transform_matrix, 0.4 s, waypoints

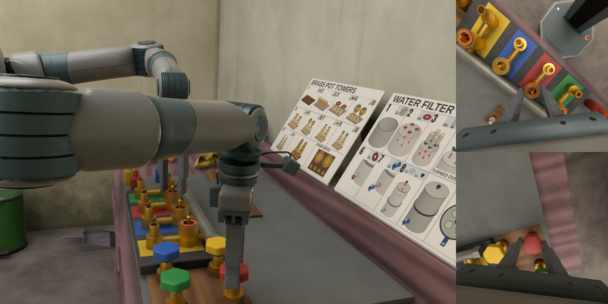R 555 -434 897, 0 0 -100, -40 -91 0, 51. L 517 -31 914, 0 0 -100, -74 67 0, 44. Base. Camera 344 -1045 1277, 29 92 -25, 96 -29 4
right matrix: 0.915 -0.404 0.000 0.555 -0.404 -0.915 0.000 -0.434 0.000 0.000 -1.000 0.897; gripper: 0.051
left matrix: -0.669 -0.743 0.002 0.517 -0.743 0.669 -0.001 -0.031 -0.001 -0.002 -1.000 0.914; gripper: 0.044
base: 0.000 0.000 0.000

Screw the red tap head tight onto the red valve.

right matrix: 0.915 -0.404 -0.002 0.556 -0.404 -0.915 0.002 -0.434 -0.002 -0.001 -1.000 0.909; gripper: 0.040
left matrix: -0.669 -0.743 0.002 0.518 -0.743 0.669 0.000 -0.030 -0.001 -0.001 -1.000 0.925
